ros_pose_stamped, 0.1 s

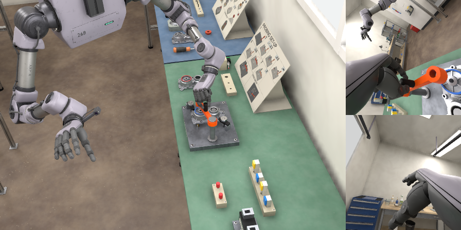R 569 -330 464, 88 -15 -44, 32 -50 80, 96, tips 15 -12 123, 26 105 124, 5 106 125, -16 106 122, -40 102 103. L 365 306 175, 48 -13 -87, -3 99 -17, 5, tips 14 -30 124, 21 -58 125, 5 -44 64, -12 -41 57, -27 -39 52. Base. Camera 1423 -563 1333, -63 41 -66, 60 80 -7
right_pose: {position: {x: 0.5686, y: -0.3305, z: 0.4645}, orientation: {x: 0.757, y: 0.385, z: 0.423, w: 0.316}}
right_gripper: {position: 0.0960}
right_thumb: {thumb_x: 0.0150, thumb_y: -0.0121, thumb_z: 0.1231}
right_index: {index_x: 0.0259, index_y: 0.1054, index_z: 0.1244}
right_middle: {middle_x: 0.0050, middle_y: 0.1063, middle_z: 0.1253}
right_ring: {ring_x: -0.0161, ring_y: 0.1062, ring_z: 0.1217}
right_little: {little_x: -0.0397, little_y: 0.1020, little_z: 0.1032}
left_pose: {position: {x: 0.3655, y: 0.3063, z: 0.1747}, orientation: {x: -0.034, y: 0.965, z: -0.078, w: 0.247}}
left_gripper: {position: 0.0055}
left_thumb: {thumb_x: 0.0137, thumb_y: -0.0303, thumb_z: 0.1237}
left_index: {index_x: 0.0214, index_y: -0.0576, index_z: 0.1250}
left_middle: {middle_x: 0.0050, middle_y: -0.0439, middle_z: 0.0636}
left_ring: {ring_x: -0.0116, ring_y: -0.0412, ring_z: 0.0569}
left_little: {little_x: -0.0274, little_y: -0.0386, little_z: 0.0517}
base: {forward: 0.0000, left: 0.0000, turn_left: 0.000}

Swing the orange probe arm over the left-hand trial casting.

right_pose: {position: {x: 0.5688, y: -0.3307, z: 0.4646}, orientation: {x: 0.756, y: 0.386, z: 0.424, w: 0.315}}
right_thumb: {thumb_x: 0.0150, thumb_y: -0.0120, thumb_z: 0.1231}
left_pose: {position: {x: 0.3661, y: 0.3089, z: 0.1757}, orientation: {x: -0.008, y: 0.966, z: -0.084, w: 0.245}}
left_gripper: {position: 0.0000}
left_thumb: {thumb_x: 0.0182, thumb_y: -0.0569, thumb_z: 0.1137}
left_index: {index_x: 0.0194, index_y: -0.0321, index_z: 0.1121}
left_middle: {middle_x: 0.0050, middle_y: -0.0449, middle_z: 0.0628}
left_ring: {ring_x: -0.0116, ring_y: -0.0422, ring_z: 0.0560}
left_little: {little_x: -0.0274, little_y: -0.0395, little_z: 0.0509}
base: {forward: -0.0001, left: -0.0001, turn_left: 0.000}
